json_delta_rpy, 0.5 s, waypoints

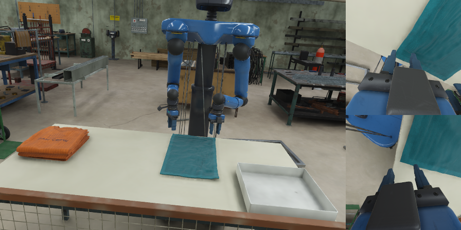R 227 -198 61, 10 4 -99, 89 44 10, 55. L 266 86 69, 8 -1 -100, 34 -94 3, 40. Base. Camera 1819 -109 736, -94 -5 -35, -8 99 6

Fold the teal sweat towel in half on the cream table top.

{"right": {"position": {"x": 3.7, "y": 9.0, "z": -3.0}, "rotation": {"roll": -1.5, "pitch": 2.1, "yaw": -9.7}, "grip": 0.55}, "left": {"position": {"x": 1.7, "y": 0.9, "z": 0.2}, "rotation": {"roll": 1.8, "pitch": 2.9, "yaw": -38.9}, "grip": 0.45}, "base": {"forward": 0.0, "left": 0.1, "turn_left": 0.0}}
